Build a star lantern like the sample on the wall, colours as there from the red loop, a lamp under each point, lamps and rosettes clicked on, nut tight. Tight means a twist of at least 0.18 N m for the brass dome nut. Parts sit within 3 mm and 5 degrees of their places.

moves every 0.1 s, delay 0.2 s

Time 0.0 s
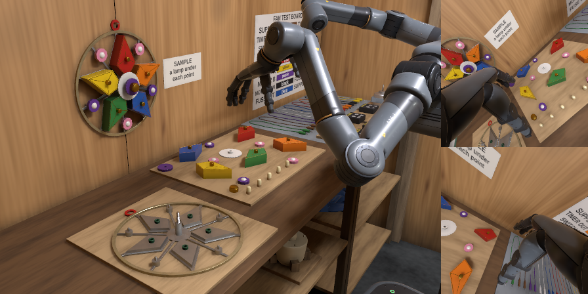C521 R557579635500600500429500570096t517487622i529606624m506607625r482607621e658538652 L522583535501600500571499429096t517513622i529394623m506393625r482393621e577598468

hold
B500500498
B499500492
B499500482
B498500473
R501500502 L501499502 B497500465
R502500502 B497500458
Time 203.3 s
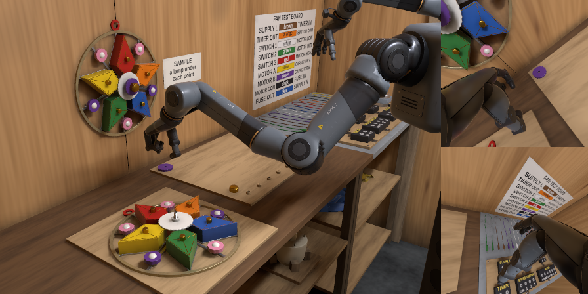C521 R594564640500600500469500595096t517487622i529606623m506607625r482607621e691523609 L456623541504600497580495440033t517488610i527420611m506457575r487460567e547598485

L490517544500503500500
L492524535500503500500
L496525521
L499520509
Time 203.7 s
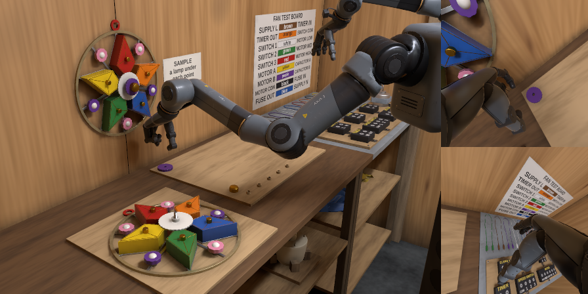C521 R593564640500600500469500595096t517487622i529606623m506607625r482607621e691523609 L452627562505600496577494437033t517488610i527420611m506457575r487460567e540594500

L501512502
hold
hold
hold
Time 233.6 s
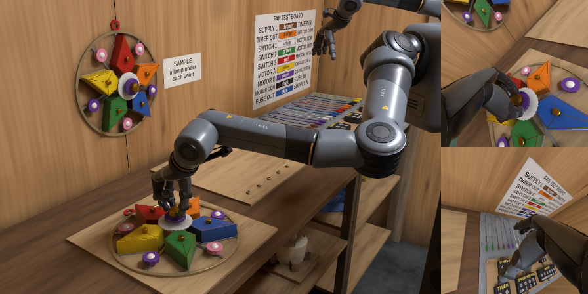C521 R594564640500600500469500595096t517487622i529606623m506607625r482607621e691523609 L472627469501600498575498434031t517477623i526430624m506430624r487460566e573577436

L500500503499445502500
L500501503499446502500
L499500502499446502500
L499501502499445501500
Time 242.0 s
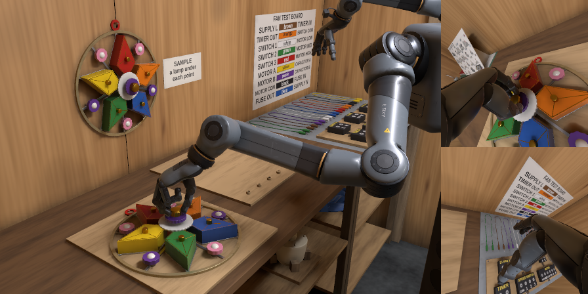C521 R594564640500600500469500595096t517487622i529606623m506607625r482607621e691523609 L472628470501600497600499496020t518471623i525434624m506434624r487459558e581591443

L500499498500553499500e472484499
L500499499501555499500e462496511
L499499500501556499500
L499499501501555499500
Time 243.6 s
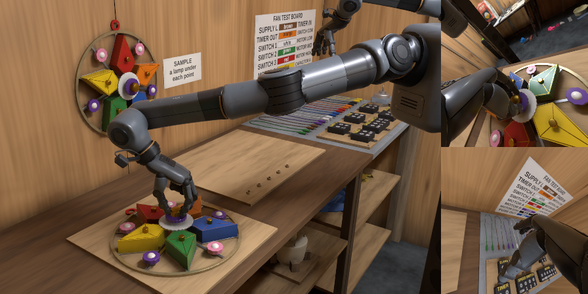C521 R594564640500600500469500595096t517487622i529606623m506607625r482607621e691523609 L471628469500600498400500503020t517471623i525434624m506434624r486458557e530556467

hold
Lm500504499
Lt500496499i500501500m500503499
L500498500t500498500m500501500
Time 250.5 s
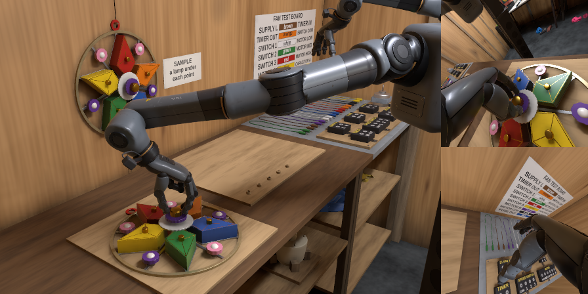C521 R594564640500600500469500595096t517487622i529606623m506607625r482607621e691523609 L472627469499600497406499467029t515476624i526431626m506431624r486457557e531556467

L502499499501446501500r500501505
L502499500501445501500r500501505e541498454
L501499500501445501500r500501504e553513456
L501499500501445501500e558529464
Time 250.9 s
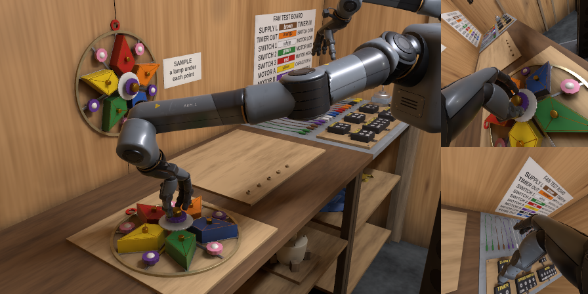C521 R594564640500600500469500595096t517487622i529606623m506607625r482607621e691523609 L472628469500600497459497409031t516477624i526429625m506430624r487459564e540554452

L500499499500445502500e560539475
L500499500500445502500e556545488
L500499501500446502500e551553502
L500499502500446502500e542558516
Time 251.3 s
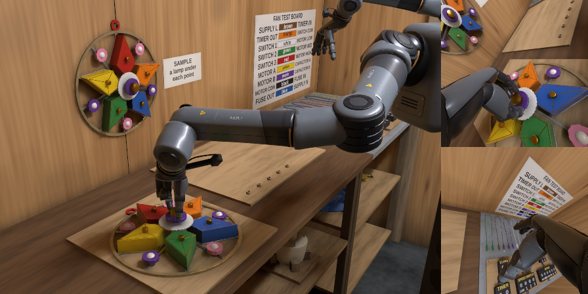C521 R594564640500600500469500595096t517487622i529606623m506607625r482607621e691523609 L472628469501600497539497408031t516477624i526429625m506430624r487460567e562564436

L500500502500446502500i500501500e532550522
L500500502500447502500
L500500502499446502500
L500500502499446502500
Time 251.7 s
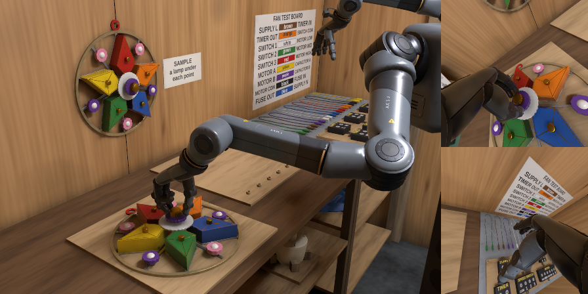C521 R594564640500600500469500595096t517487622i529606623m506607625r482607621e691523609 L472627469501600499593498464031t516477624i526429625m506430624r487459567e580586440

L499500502499446502500
L499501502499445501500
L499501502499445500500t500498500i500501500m500501500
L499501502499446500500t500494500i499506500m500506500
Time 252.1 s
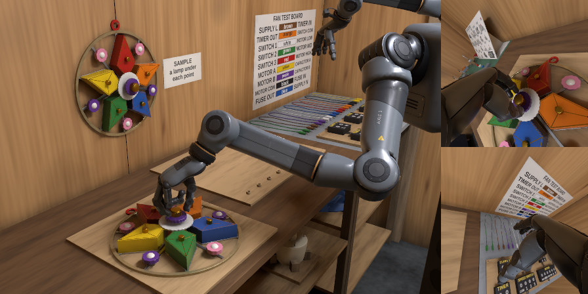C521 R594564640500600500469500595096t517487622i529606623m506607625r482607621e691523609 L472627469500600499594500533031t516477624i526429625m506430624r487460567e580599452

L500501502499446500500i499510500m500510500
L500500502499461500500t500498500i500505500m500505500
L500500502498484500500t501500500i500503500m500505500
L500501501t502494499i500503499m500501499
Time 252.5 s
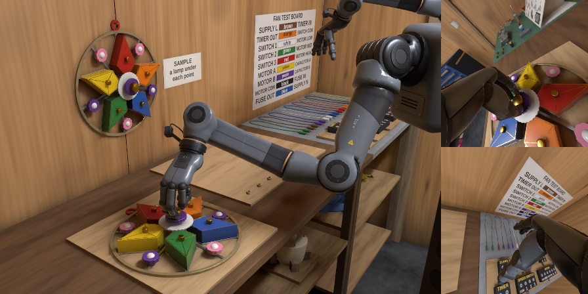C521 R594564640500600500469500595096t517487622i529606623m506607625r482607621e691523609 L472628469499600500533501594022t515474624i525435625m506436625r487460567e566606471

Lt501490498i500505499m500503499r500500498
L501500501500516500500t501486496i500506498m500504498r500500497e512499484
L501500501500538499500t501488497m500504498
L501500500500551499500r500500497
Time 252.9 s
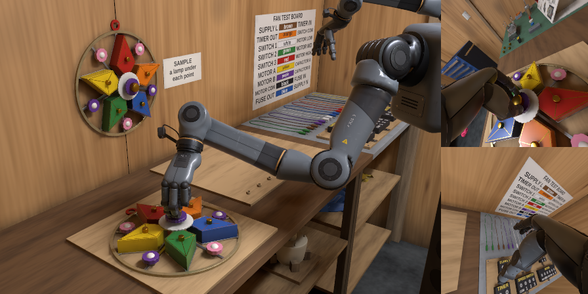C521 R594564640500600500469500595096t517487622i529606623m506607625r482607621e691523609 L471628470500600498529502596020t516473624i525436625m506437625r487459566e563606475

L501500499500555499500r500500497e537487458
L501500500501555500500
L501500500501554500500t500489497i499507498r500500497
L501500500500554499500
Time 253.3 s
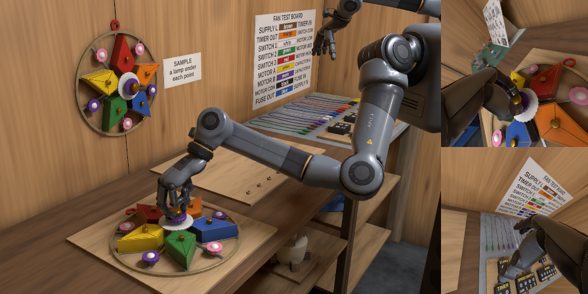C521 R594564640500600500469500595096t517487622i529606623m506607625r482607621e691523609 L472628470500600497586501550020t517472624i525435625m506437624r487459562e576603459

L502500500500554499500
L502500499501555499500m500505498r500499498
L501500498501554499500
L501500498501554499500e473472489
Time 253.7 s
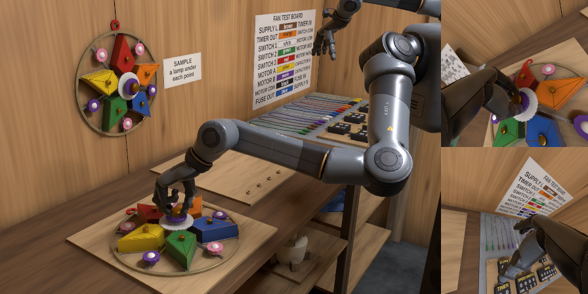C521 R594564640500600500469500595096t517487622i529606623m506607625r482607621e691523609 L472629470500600497596499472019t516472623i525435625m506436624r487459559e582591443

L500500499501554499500r500499498
L499499500501538500500
L500498500501516500500
L500498500501504500500
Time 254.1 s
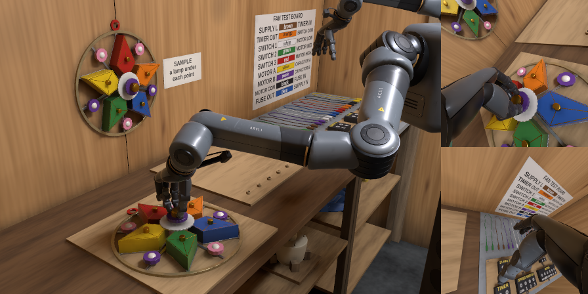C521 R594564640500600500469500595096t517487622i529606623m506607625r482607621e691523609 L472629470500600498549498413020t516472623i525435625m506436624r487458557e571578438

L500499500
hold
hold
hold
hold
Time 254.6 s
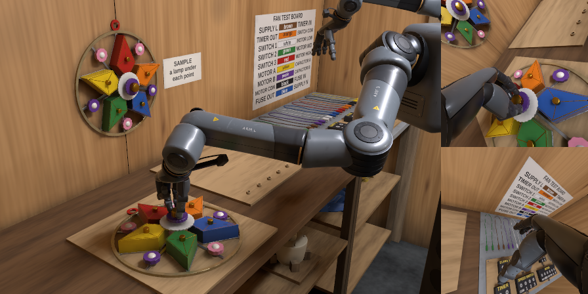C521 R594564640500600500469500595096t517487622i529606623m506607625r482607621e691523609 L472628470499600499542499409020t516472623i525435625m506437624r486458556e568577439

L500500500
hold
Lt499489498
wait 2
L500501500t501486496i499508498m500506498r500500501
L500502500499502500500t502475491i499514496m500511496
L500502499499514499500t504466485i499518493m500516493
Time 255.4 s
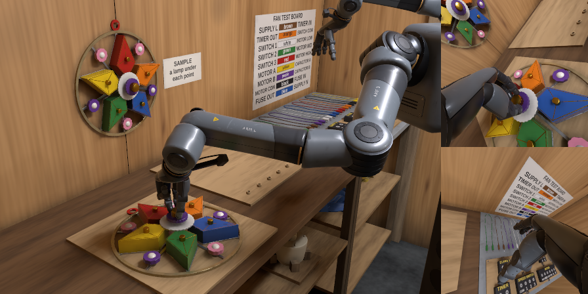C521 R594564640500600500469500595096t517487622i529606623m506607625r482607621e691523609 L472628470499600499542499409020t515472624i525435625m506436624r486458556e568578439

L499502499500527499500i499519493
L499502499500533499500t505467486
L499502499500535499500r500500499
L499502499500535499500
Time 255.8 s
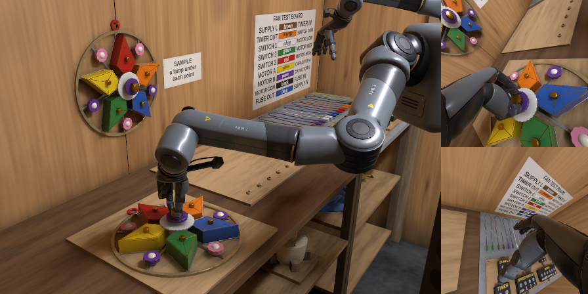C521 R594564640500600500469500595096t517487622i529606623m506607625r482607621e691523609 L473629469500600498523498403018t514470623i525436624m506437624r486458557e562576441

L499502499500534499500
L499502499499534499500
L499502499499534500500
L499502500499535500500e472485523
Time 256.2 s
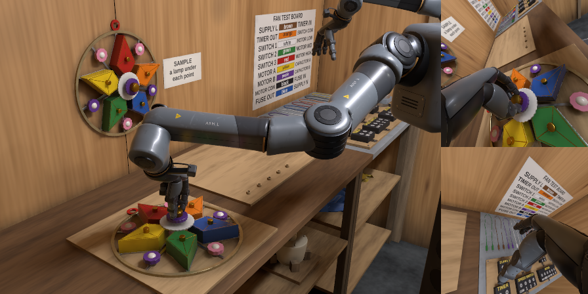C521 R594564640500600500469500595096t517487622i529606623m506607625r482607621e691523609 L472629469500600499472499404018t514470623i525436624m506437624r486458556e549572449

L498502500499535499500e473481525
L498502499499535499500e476482525
L498501499499533500500e481486521
L499501499499525500500
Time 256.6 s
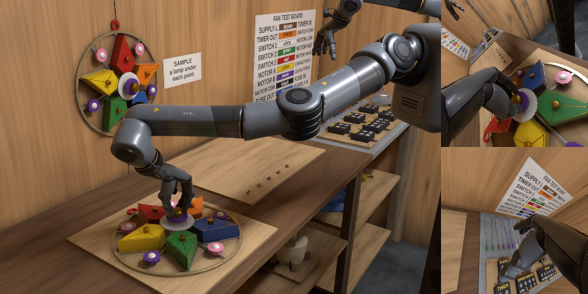C521 R594564640500600500469500595096t517487622i529606623m506607625r482607621e691523609 L472629469500600499428499431018t516471623i525436625m506437624r486458556e537565460

L500501498499517499500e492495510
L500501498499512500500
L500501498500511500500t507469487i498521492m500509496
L500501499500512500500
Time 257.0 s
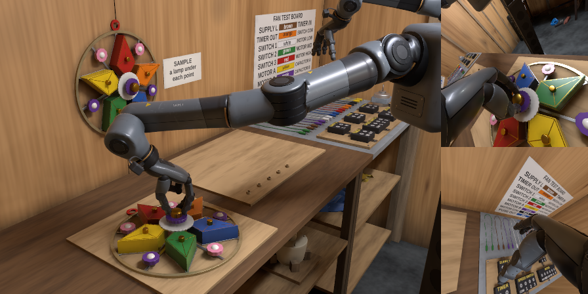C521 R594564640500600500469500595096t517487622i529606623m506607625r482607621e691523609 L472629469500600498407500462014t513469623i525435625m506442622r486458556e532561467

L500501499500512500500e498496502
L500501499500512500500m500505498
L500500500500499500500i498523491m500504498
hold
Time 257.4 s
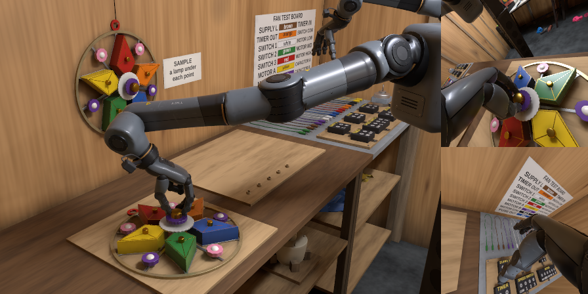C521 R594564640500600500469500595096t517487622i529606623m506607625r482607621e691523609 L471629469500600499402500478013t516469623i525434625m506445621r486458556e531560468

hold
hold
hold
Lt504475490i498519493m500502499
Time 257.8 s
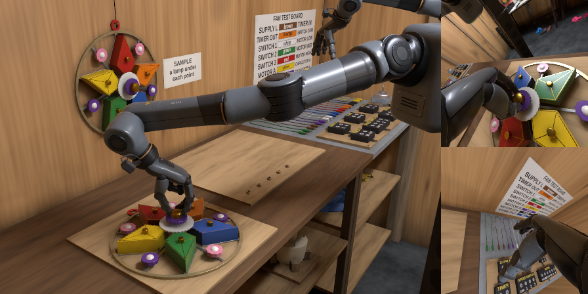C521 R593564640500600500469500595096t517487622i529606623m506607625r482607621e691523609 L471629469500600499403500477013t515469623i525434625m506445621r486458556e531560468

R501500500 L500499500t501490497i499508498m500501500
L500497500t500501500i500499500m500499500
R500500500 L500496500500498500500t500501500i500499500m500499500e500493499
L501496500500487500500t500502500i500499500m500498500
L501498499500475501500t500502500i500499500m500497500
